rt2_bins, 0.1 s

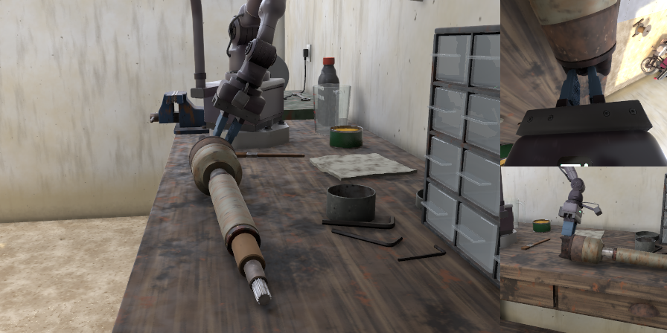R 137 -402 979, -41 -17 -90, -73 -53 43, 17. Camera 626 -1290 1169, -42 87 -25, 90 43 -2

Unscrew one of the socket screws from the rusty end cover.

0 127 127 128 140 111 126 209
